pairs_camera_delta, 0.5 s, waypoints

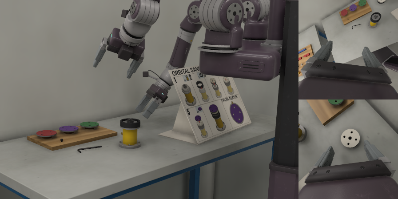R -27 51 2078, -61 79 -2, -30 -21 93, 94. L -105 -95 1448, -42 61 67, 91 29 30, 94. Base. Camera 1423, 3 -98 -22

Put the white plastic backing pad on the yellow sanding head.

R: position x=+1 y=+2 z=+12 rotation rx=+0.5 ry=+0.7 rz=-0.3 | L: position x=-1 y=+0 z=-1 | base forward=+0 left=-1 turn_left=+0.0
